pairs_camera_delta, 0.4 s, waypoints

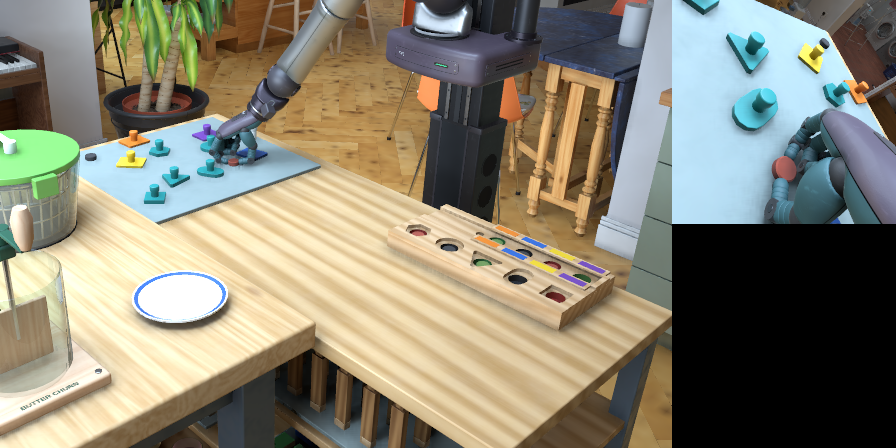R -239 -135 1872, -5 89 46, -100 -4 -2, 10, tips 18 28 106, 18 64 107, 7 44 71, -10 40 63, -21 39 56. Base. Camera 751, 4 -89 -46

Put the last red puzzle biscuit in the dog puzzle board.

position x=+12 y=-30 z=-25 rotation rx=+0.2 ry=-1.1 rz=-0.7 grip=-4 thumb thumb_x=+0 thumb_y=+2 thumb_z=-1 index index_x=+0 index_y=-4 index_z=-1 middle middle_x=+0 middle_y=+0 middle_z=-4 ring ring_x=+0 ring_y=+1 ring_z=-4 little little_x=+1 little_y=+2 little_z=-3 | base forward=+0 left=+0 turn_left=+0.0
